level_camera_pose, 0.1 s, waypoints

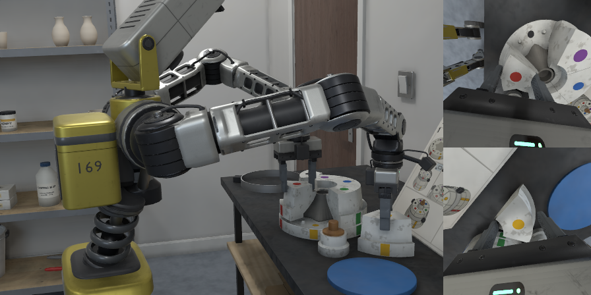R 353 391 1072, 0 100 -1, -36 -1 -93, 83. L 179 352 1227, 1 100 0, 99 -1 17, 61. Base. Camera 464, -1 20 98, 100 4 0
R588598518500600499464499407083 L545588557501600500599499517061 B500500500

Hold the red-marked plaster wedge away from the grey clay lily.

R588598518501600500463500407083 L545586558501600500599499517048
